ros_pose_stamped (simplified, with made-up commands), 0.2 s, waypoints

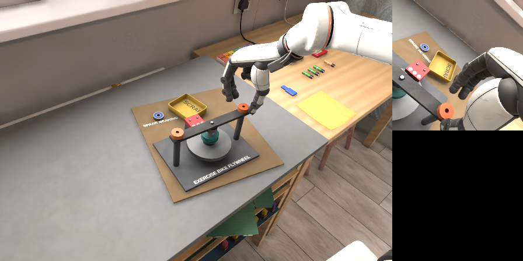R 590 32 142, 0 0 -100, 98 20 0, 50, tips 22 27 177, 34 99 178, 9 99 178, -14 58 88, -31 57 81. Base. Camera 125 488 641, 59 -40 -70, -50 -86 7
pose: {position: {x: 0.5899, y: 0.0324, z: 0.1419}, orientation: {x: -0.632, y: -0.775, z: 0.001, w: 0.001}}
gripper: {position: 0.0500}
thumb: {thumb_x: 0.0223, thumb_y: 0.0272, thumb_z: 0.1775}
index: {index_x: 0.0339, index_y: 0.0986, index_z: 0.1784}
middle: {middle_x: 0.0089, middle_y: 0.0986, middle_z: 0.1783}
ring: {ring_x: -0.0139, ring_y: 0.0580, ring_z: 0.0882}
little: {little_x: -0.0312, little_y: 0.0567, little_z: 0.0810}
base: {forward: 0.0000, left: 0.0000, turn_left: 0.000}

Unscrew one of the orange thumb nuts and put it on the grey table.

pose: {position: {x: 0.6196, y: 0.0458, z: 0.1424}, orientation: {x: -0.634, y: -0.773, z: -0.001, w: 0.000}}
gripper: {position: 0.0376}
thumb: {thumb_x: 0.0214, thumb_y: 0.0405, thumb_z: 0.1755}
index: {index_x: 0.0339, index_y: 0.0985, index_z: 0.1784}
middle: {middle_x: 0.0089, middle_y: 0.0987, middle_z: 0.1783}
ring: {ring_x: -0.0138, ring_y: 0.0582, ring_z: 0.0924}
little: {little_x: -0.0302, little_y: 0.0567, little_z: 0.0830}
base: {forward: 0.0005, left: 0.0005, turn_left: 0.000}
